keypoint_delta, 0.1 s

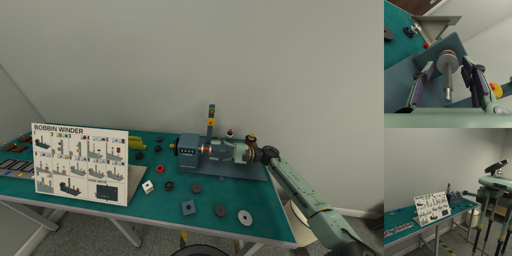R 102 438 430, -99 0 14, 7 -86 50, 61. Base. Camera 552, 0 58 81, 100 0 0

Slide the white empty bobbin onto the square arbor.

R530500496501500500501500500 B500500500
